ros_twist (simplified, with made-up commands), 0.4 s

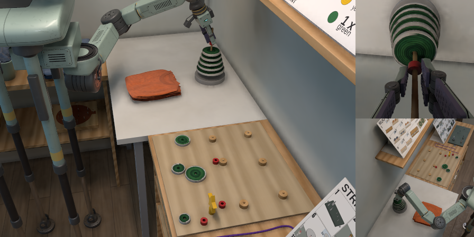R 758 301 1002, 40 9 -91, -22 98 0, 19. Base. Camera 450 -1233 1728, 8 80 -60, 99 -10 0

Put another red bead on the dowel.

twist: {linear: {x: 0.000, y: 0.000, z: -0.059}, angular: {x: 0.00, y: 0.00, z: 0.00}}
gripper: {position: 0.010}
cmd_vel: {linear: {x: 0.000, y: 0.000}, angular: {z: 0.000}}
